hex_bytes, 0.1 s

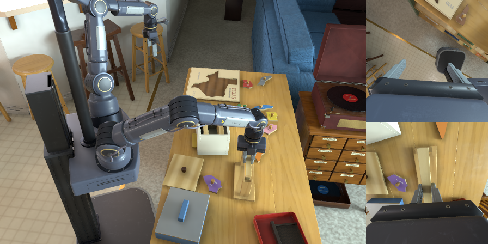R 277 1002 921, 0 100 0, 99 0 -14, 21. L -170 850 1612, 0 100 0, 31 0 -95, 110. Base. Camera 1145, 0 65 76, 100 0 0

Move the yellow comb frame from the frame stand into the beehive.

7FD8006D0800800800FFF800800800800800800000800800800
